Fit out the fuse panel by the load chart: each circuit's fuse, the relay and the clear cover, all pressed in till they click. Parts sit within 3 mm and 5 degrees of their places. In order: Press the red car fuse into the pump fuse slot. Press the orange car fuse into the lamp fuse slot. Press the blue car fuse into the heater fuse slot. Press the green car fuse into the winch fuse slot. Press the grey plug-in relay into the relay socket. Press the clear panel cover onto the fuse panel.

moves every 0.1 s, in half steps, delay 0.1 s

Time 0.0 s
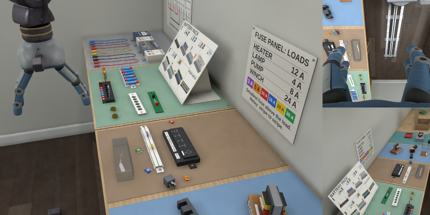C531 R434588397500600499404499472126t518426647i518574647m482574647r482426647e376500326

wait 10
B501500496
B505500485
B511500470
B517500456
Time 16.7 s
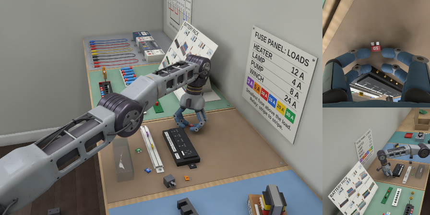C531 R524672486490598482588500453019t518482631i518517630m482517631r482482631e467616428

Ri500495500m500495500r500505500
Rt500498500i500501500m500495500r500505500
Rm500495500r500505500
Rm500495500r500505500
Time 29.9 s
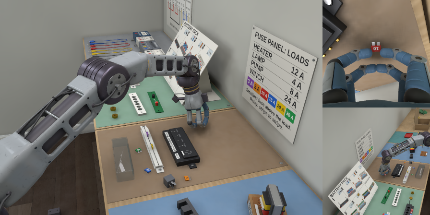C531 R536669488527596489538500592013t518486630i518515630m482506630r482494630e459587424

hold
R500500498498498500500
R499496484499486496500
R500492465497474491500
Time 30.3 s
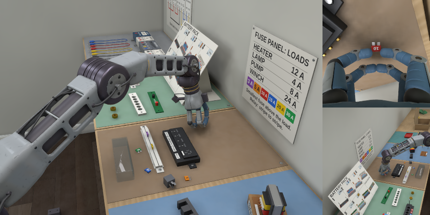C531 R536669487528595489537500593013t518486630i518515630m482506630r482494630e459587424

R498484441498458487500
R497488424497444483500
R495488412498436479500
R494500410500432480500
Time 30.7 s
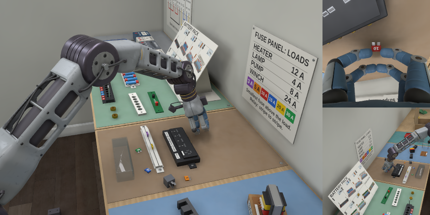C531 R536666475539592499505499600013t518486630i518515630m482506630r482494630e454569415

R494508422501442484500i500496499
R495512448502462490500t500503498i500495498m500496498r500504498
R494514475501482494500t500504498i500494498m500495498r500505498
R494506489500494498500t500503499i500496498m500497499r500503499
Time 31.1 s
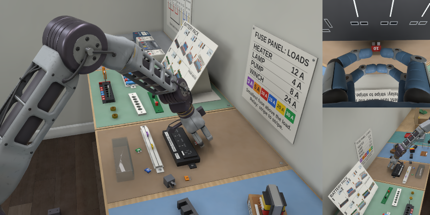C531 R535667462546587515470500595013t518486630i518515631m482506630r482494630e451555402

R494500497
R496494497497500506500
R494492497496500509500
R494490499496500511500
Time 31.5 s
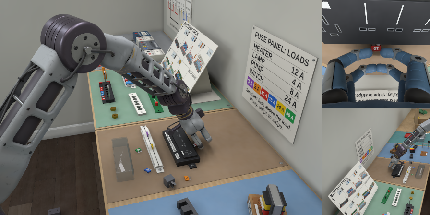C531 R534667461544588515468500595013t518486631i518515631m482506630r482494630e450554400

R492494499496500511500
R491494496496500511500
R491494496496500511500
R489496496496500513500
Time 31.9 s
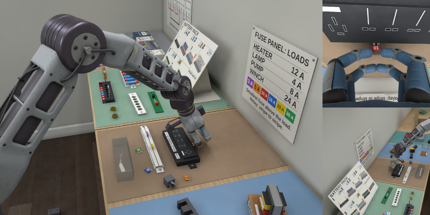C531 R532666460537592513468500595013t518486631i518515631m482506630r482494630e451553400

R491500496496500511500
R494500499
R498494500500500502500
R500484500
